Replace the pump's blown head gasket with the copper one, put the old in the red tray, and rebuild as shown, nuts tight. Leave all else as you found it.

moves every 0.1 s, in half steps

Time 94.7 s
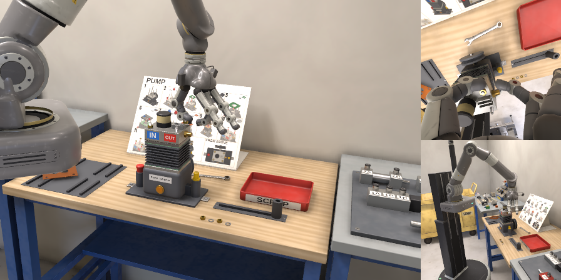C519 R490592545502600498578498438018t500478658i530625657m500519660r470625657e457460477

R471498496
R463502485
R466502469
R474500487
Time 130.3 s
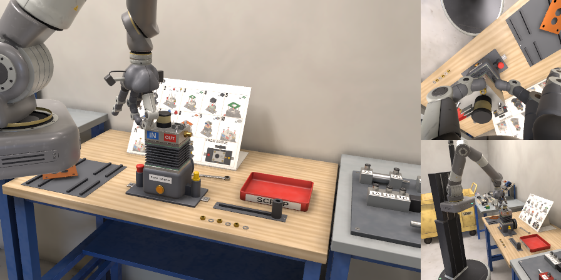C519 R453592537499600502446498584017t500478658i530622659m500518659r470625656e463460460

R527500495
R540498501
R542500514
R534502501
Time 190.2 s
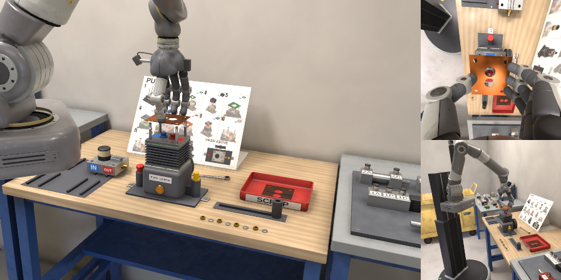C519 R471582541500600502531498595061t500458675i530542678m500542678r470542678e457456460

R500502497
R500504497
R500506500
R499508501
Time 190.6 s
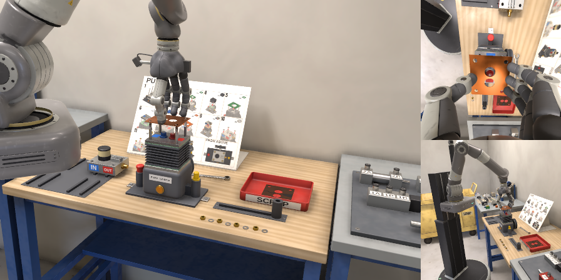C519 R471583541500600502532498595061t500458675i530542678m500542678r470542678e458457460

R500512500
R500514500500498500500
R500516500
R500512500
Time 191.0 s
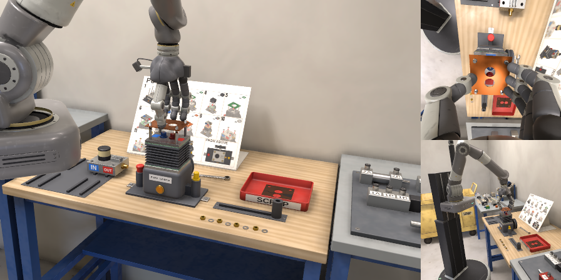C519 R471587541500600502531498595061t500458675i530542678m500542678r470542678e459458461

hold
R499500499
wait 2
R500500500
R500502500
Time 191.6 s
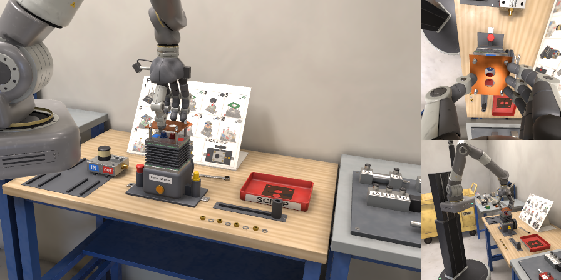C519 R471587541500600502531498595061t500458675i530542678m500542678r470542678e460458461

R501502499499502501500
R501506499
R500508500500500500500
R499510499
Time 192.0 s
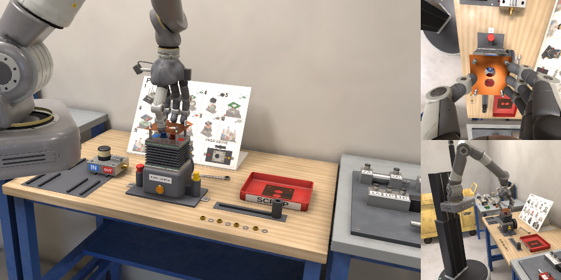C519 R471588541500600501532499595061t500458675i530542678m500542678r470542678e461459462

R499510499e511508499
R500510500e513510501
R500512500e507506504
R499512499
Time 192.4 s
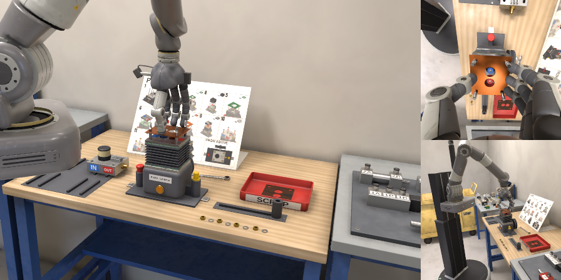C519 R471591541500600501532499595061t500458675i530542678m500542678r470542678e463460463

R499510499
R500510500
R500510500
R500510500
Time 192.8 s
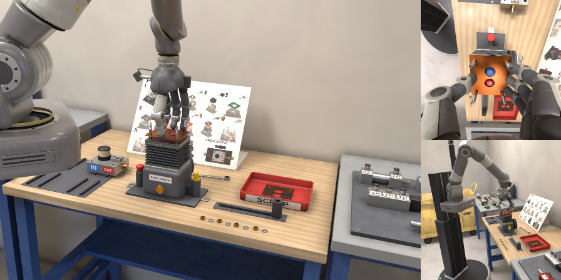C519 R471594541500600501532499595061t500458675i530542678m500542678r470542678e464461464

R499510499
R499510499
R500510500
R500506500
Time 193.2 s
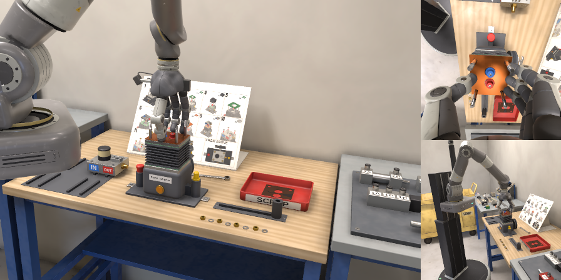C519 R471596541500600502532499595061t500458675i530542678m500542678r470542678e465462465

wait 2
Rt500509499i500496500m500496500r500496500
Rt500496501i500506501m500506501r500506501
Rt500481502i500517501m500517501r500517501
Rt500476501i500520500m500520500r500520500
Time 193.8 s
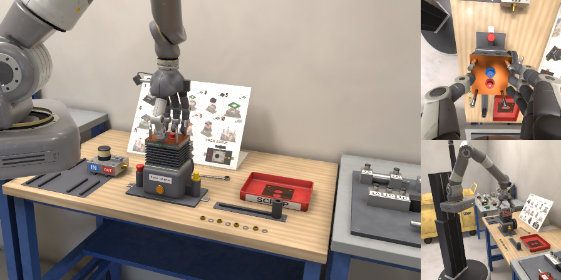C519 R471596541500600502532498595080t500449677i530553679m500553679r470553679e465462465

R500502500t500476499m500515499r500515499
Rt500486498
Rt500495499
Rt500501500r500501500
hold
Rt500501500
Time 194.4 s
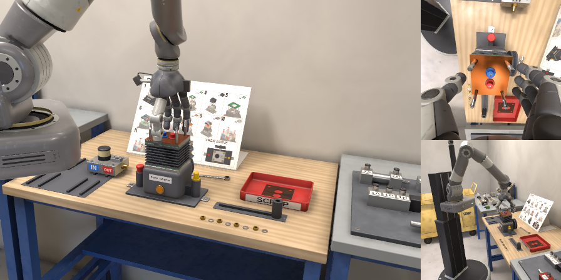C519 R471596541500600501531499595106t500434676i530563678m500563678r470563678e465463465

R500490500
R500476500
R500456500
R500436500
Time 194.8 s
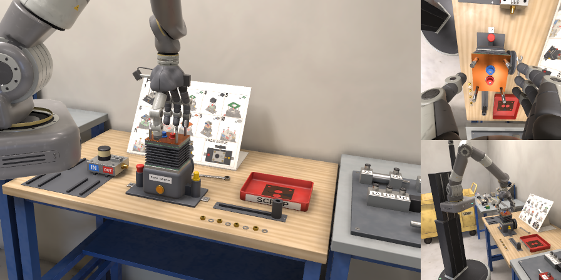C519 R471591541500600502531498595105t500435676i530563678m500563678r470563678e462460463

R486434506
R466444523
R445472539e487494520
R426506551e503510547
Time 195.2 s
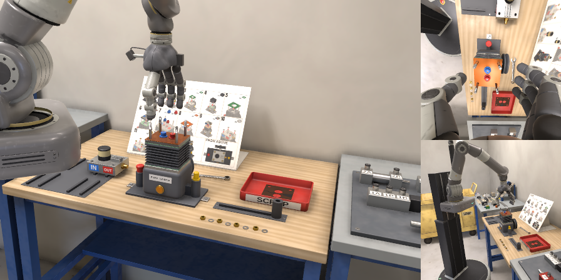C519 R464579546500600502532498595105t500435676i530563678m500563678r470563678e455456462

R416528556
R413534559
R413532559500500500500
R415532558
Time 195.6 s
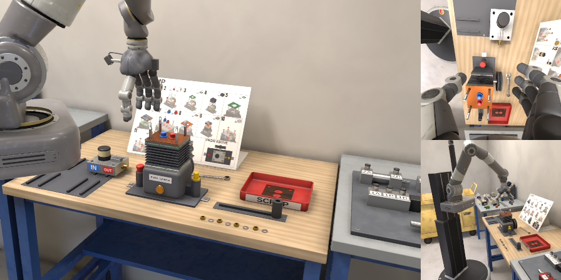C519 R445586559500600501532499595105t500435676i530563678m500563678r470563678e456460478

R416534556
R418538555500500500500e496536578
R424550550
R434566545501498501500
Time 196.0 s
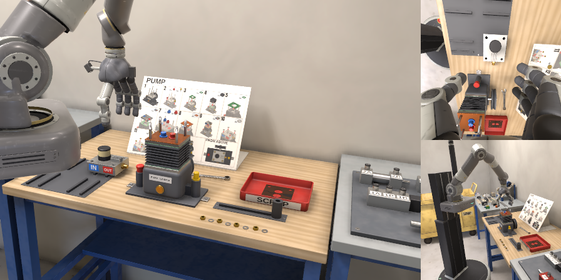C519 R427595571500600499532500595105t500435676i530563678m500563678r470563678e455468497

R451576533
R470578518
R486568509
R497550503
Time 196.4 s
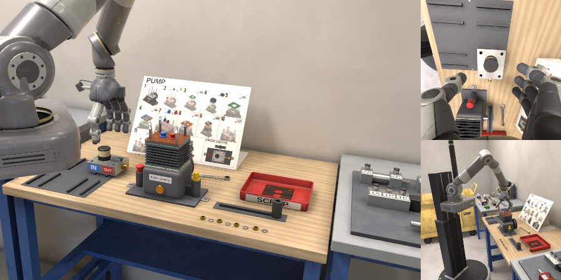C519 R419612577500600500531501595105t500435676i530563678m500563678r470563678e453478511

R501534499
R501520499500500500500
R501510499
R500506500
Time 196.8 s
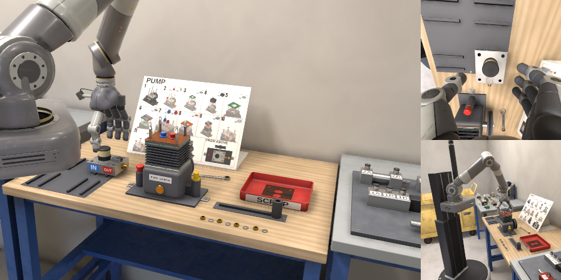C519 R419618577500600500531500595105t500435676i530563678m500563678r470563678e454481513

hold
hold
hold
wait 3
R500520500e506516508
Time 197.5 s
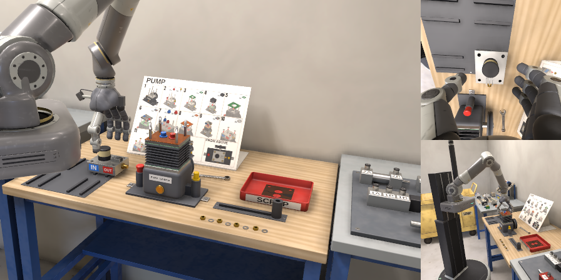C519 R419618577500600500531500595105t500435676i530563678m500563678r470563678e454481513

R500544497e507528520
R501556499e501532525
R500554500e498532526
R499544499e500528521
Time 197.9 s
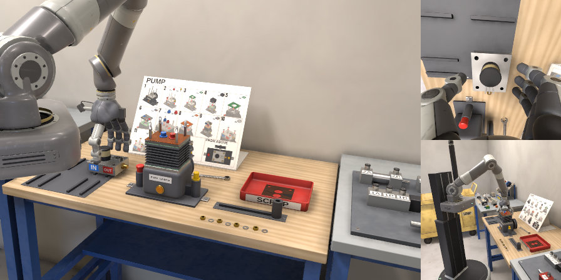C519 R419629577500600499531501595105t500435676i530563678m500563678r470563678e454488519

R500534500e499520516
R500526500e498516511
R500518500e499510507
R500508500e499504504
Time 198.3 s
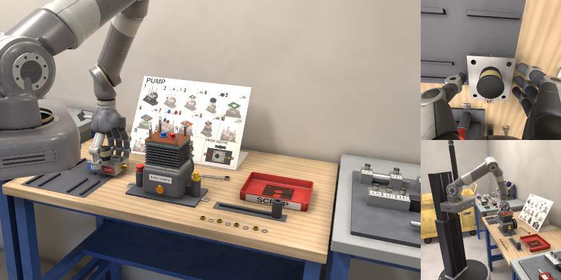C519 R419635577500600500531500595105t500435676i530563678m500563678r470563678e454492521

R501502499e499500501
hold
hold
Rt500504500i500496500m500495500r500495500
Rt500505500i500495500m500494500
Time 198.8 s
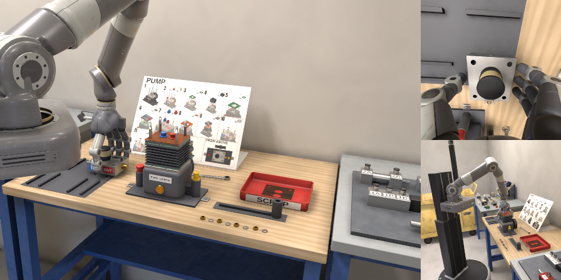C519 R419636576500600500531500595104t500435676i530562678m500562678r470562678e454492522

Rr500495500
Rt500503500i500495500m500494500r500495500
Ri500495500m500495500r500495500
Rt500503500i500495500m500495500r500495500
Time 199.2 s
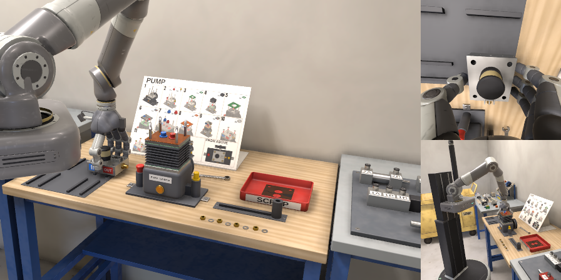C519 R419636576500600500531500595093t500439676i530556678m500555678r470556678e454492522

Rt500504500i500495500m500495500r500495500
Rt500504500i500495500m500499500r500495500
R499500499t500504500i500500499r500499500
Rt500505500i500497500m500496500r500497500
Rt500518499i500490499m500489499r500490499
Rt500531496i500482499m500482499r500482499
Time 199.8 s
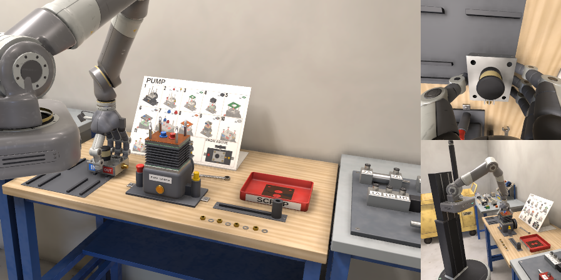C519 R419636577500600500531500595085t500444676i530552678m500552678r470552678e454492522

Rt500535494i500480498m500480498r500480498
Rt500536494i500478498m500478498r500478498
R500498500
R500488500
R500476500t500537493
R500462500
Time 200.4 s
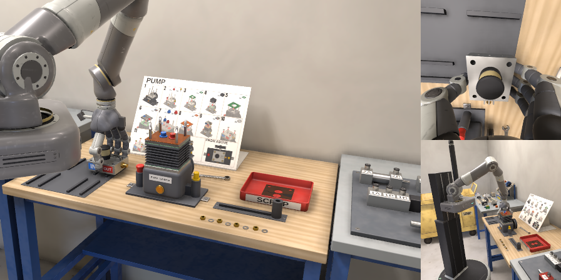C519 R419634576500600500531500595084t500444676i530551678m500551678r470551678e454491521

R500450500
R500428500
R501410499e502452459
R506400497e502448450
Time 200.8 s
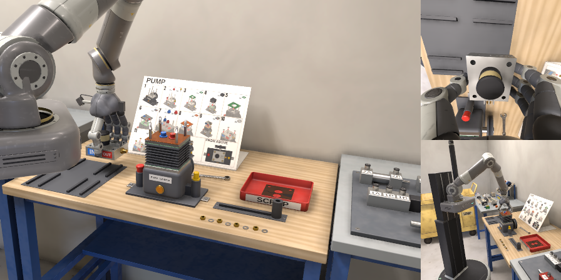C519 R419620576500600500531500595084t500444676i530551678m500551678r470551678e454482514

R512396492500502500500e499446445
R523396483
R536402473
R552414464
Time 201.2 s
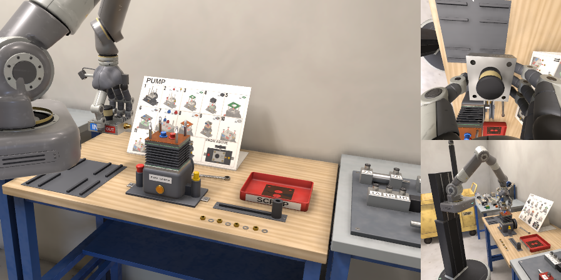C519 R424598573500600501532499595084t500444676i530551678m500551678r470551678e454469499

R563428458
R573438453e511466423
R577446448
R578450447
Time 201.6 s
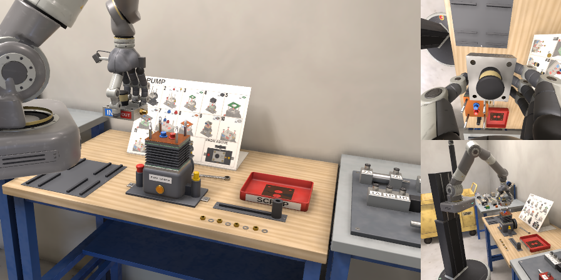C519 R439584562500600501532499595084t500444676i530551678m500551678r470551678e455460481

R577450448
R577448448
R577448448
R578452447
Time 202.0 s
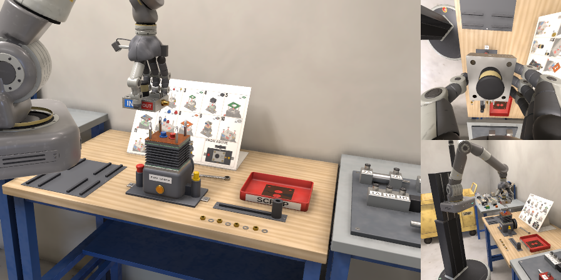C519 R456573551500600501532499595084t500444676i530551678m500551678r470551678e451454465

R577462448e492490449
R563494458
R547526470
R523538486
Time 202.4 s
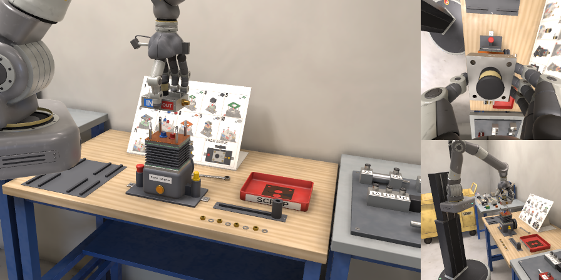C519 R471572541500600500532500595084t500444676i530551678m500551678r470551678e452453457

R506534497
R499522499
R499512499
R500504500
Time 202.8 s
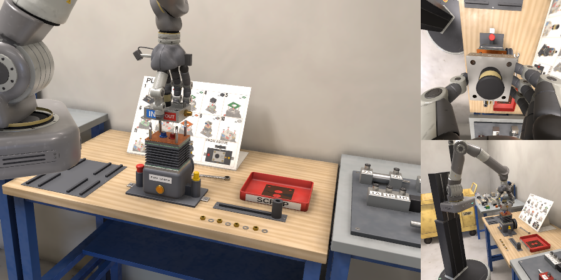C519 R471579540500600500532500595084t500444676i530551678m500551678r470551678e456455459

hold
R500496500
hold
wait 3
R500496500500498500500
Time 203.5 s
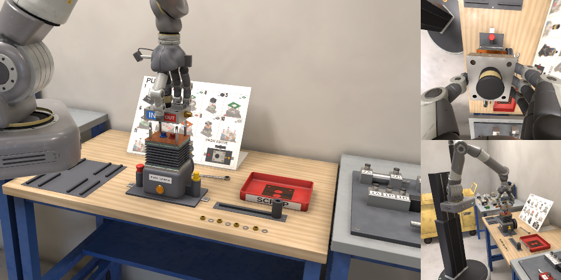C519 R471579540500600500532500595084t500444676i530551678m500551678r470551678e456456459

hold
R500500500
R500502500
R499504499
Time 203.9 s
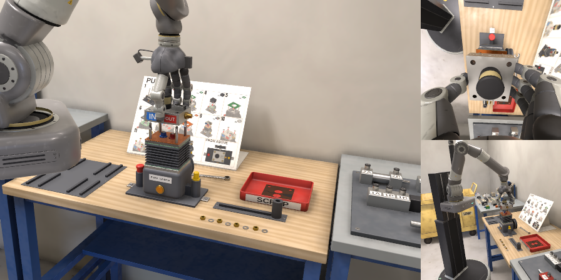C519 R472580540500600500531500595084t500444676i530551678m500551678r470551678e457456460

R499508499
R500512500
R500516500
R499510499
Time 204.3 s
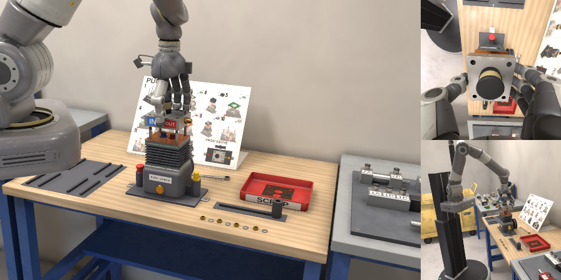C519 R471584540500600500531500595084t500444676i530551678m500551678r470551678e459457461

R499502499
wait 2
R500496500
hold
R501498499501500501500
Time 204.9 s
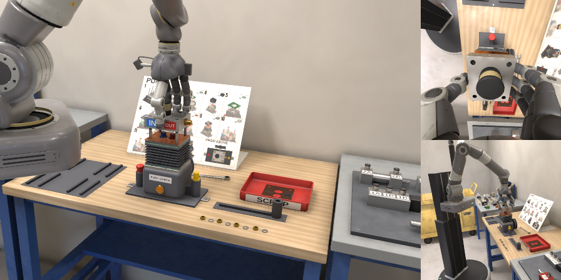C519 R471585540500600500531500595084t500444676i530551678m500551678r470551678e459458461

R501502499
R500504500
R500506500
R499506499
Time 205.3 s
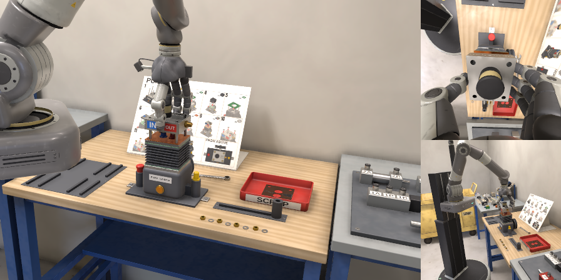C519 R472587540499600501531500595084t500444676i530551678m500551678r470551678e460459462

R499506499
R500506500
R500506500
R500506500
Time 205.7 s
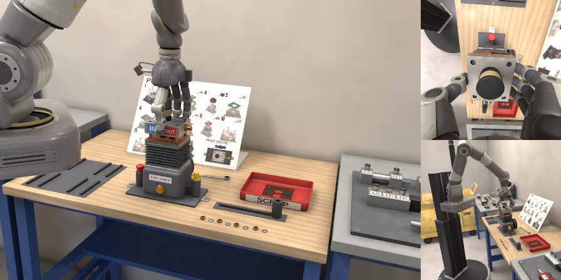C519 R472589540499600501531500595084t500444676i530551678m500551678r470551678e461459463

R499506499
R499506499
R500506500
R500506500
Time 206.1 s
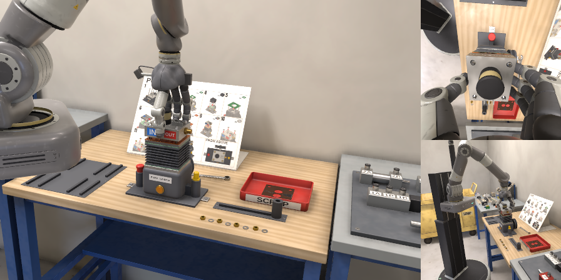C519 R472592540499600501531500595084t500444676i530551678m500551678r470551678e463460464

R500506500
R499506499
R499502499
hold
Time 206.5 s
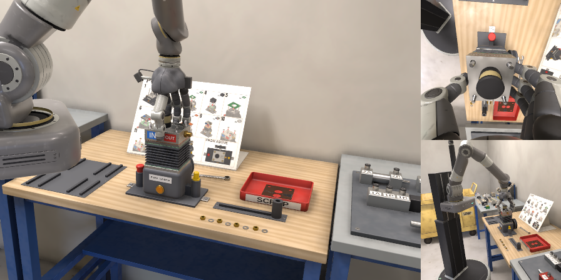C519 R471594540499600500531500595084t500444676i530551678m500551678r470551678e464461465

hold
R500500500t500531497i500486500m500482499r500486500
Rt500511503i500508503m500496503r500507503
Rt500487505i500543497m500517504r500543497
Rt500472502i500562485m500528501r500562485
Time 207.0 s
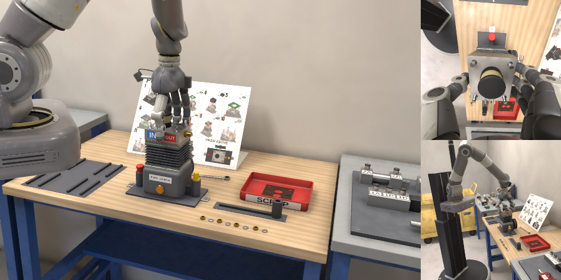C519 R471593540500600501531500595090t500444679i530566681m500556681r470565681e463461464

Rt500465498m500532497
Rt500474496i500528485m500519497r500526486
Rt500488497i500515489m500512497r500514490
Rt500494498i500510492r500510492
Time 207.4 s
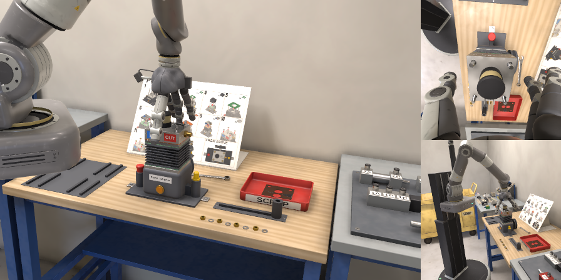C519 R471594540499600501531500595152t500411677i530620661m500587679r470617663e464461465

Rt500496498r500507494
R500492500t500506499m500492500r500504497
R500476500t500511499m500488500e491492486
R500456500t500511500m500489500e482484478
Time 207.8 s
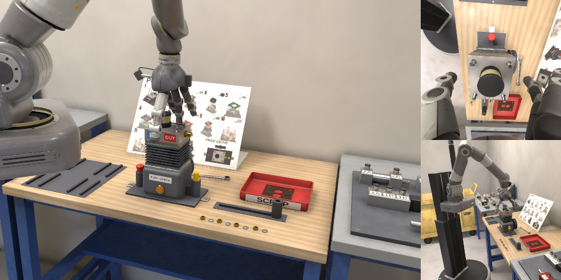C519 R471591541499600501531499595143t500415676i530624657m500581679r470625657e463461463

R500438497t500509499m500489499e471476476
R500430497t500508500m500489500e463472475
R501428499500504500500t500507500m500489500e461474475
R507440493500514500500t500506500m500488500e462478479
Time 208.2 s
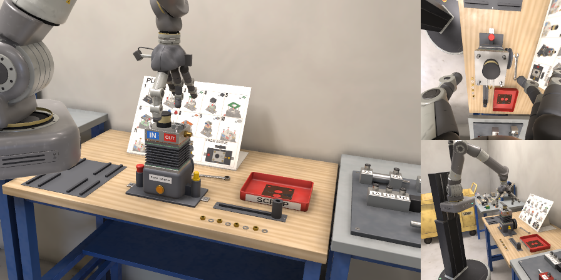C519 R472576540500600501532499595119t500426676i530624657m500568678r470625657e454455458

R515462481499530501500t500507500m500488500e468482484
R521488474499540501500t500508500m500488500e478488491
R526512472500542500500t500508499m500488500e491494495
R524528473500542500500t500509499m500488497
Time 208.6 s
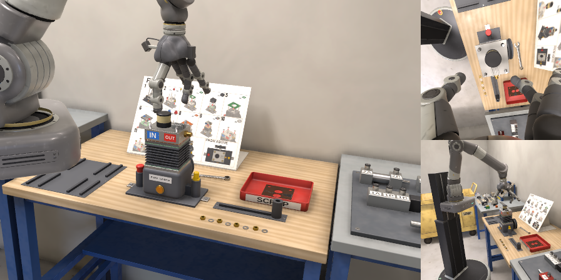C519 R476573535500600501557499582096t500434676i530624657m500553678r470625657e449451455

R523534472500542500500t500509499m500488491
R523536472500542500500t500509500m500487485
R523536472499542499500t500510500m500488486
R523536472499542499500t500510500m500489491
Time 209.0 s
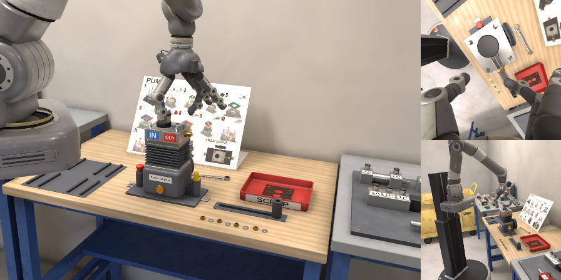C519 R481581529500600500581500559068t500444676i530624657m500535664r470625657e451452456

R523536472500542500500t500512494m500490497
R523536472500542500500t500512489m500494499
R524536473500542500500t500512485m500494500
R524536473501542499500t500512487m500495499e516510501
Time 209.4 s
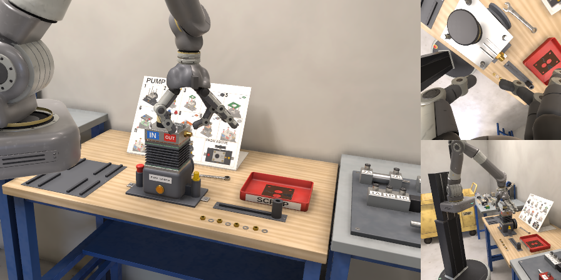C519 R486589523500600500596500529042t500460666i530624657m500526660r470625657e454454457

R523536472501542499500t500509492e516510501
R521536471500542500500t500507497m500497500e516510504
R521536474499542499500t500505500e516510506
R524536473499542499500t500505501
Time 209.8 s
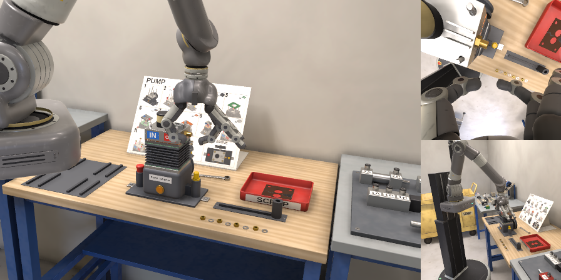C519 R491598516500600500600500496028t500470657i530624657m500521660r470625657e458456457

R523536472500542500500t500502501
R523536472501542499500t500505499i500499501m500494497r500498502
R521536474501542499500t500503500i500500499m500501500r500500499
R520536475500542500500t500504498i500499500m500496498r500499500
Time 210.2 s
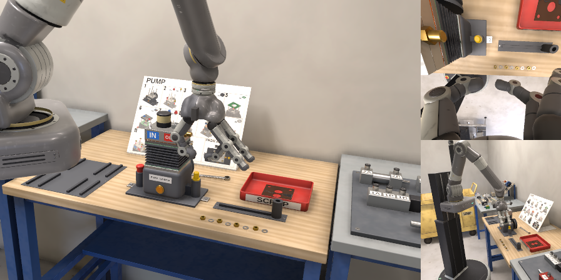C519 R496606510500600500593500464021t500474658i530623658m500518659r470624658e462459459

R522536476499544499500t500507497i500497503m500491496r500497503
R520538478499544499500t500502500i500503497m500502501r500503497
R516540479501542499500
R515540481501542499500i500504496r500504496
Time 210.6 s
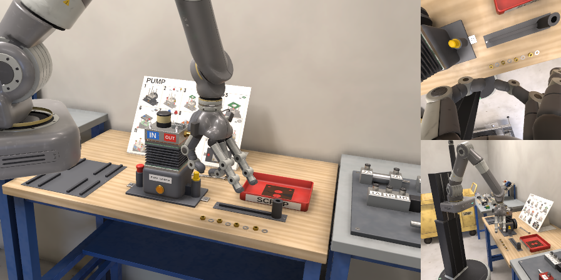C519 R501615505500600500576500434017t500478657i530622659m500518659r470622659e467463462

R513542482500542500500t500499501e523522516
R512544487499542499500e523524519
R511544488499542499500e521524525
R508544491501542499500
